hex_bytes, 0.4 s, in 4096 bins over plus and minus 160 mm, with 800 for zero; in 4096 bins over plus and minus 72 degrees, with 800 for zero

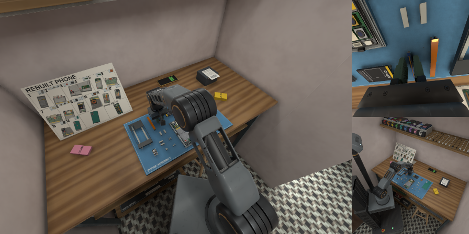R -99 661 488, 0 100 0, -86 0 -52, 17. Base. Head 10 53. Camera 696, 0 80 61, 100 0 0

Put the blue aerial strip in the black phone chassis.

8018038137FB7EF800D19800800800800800
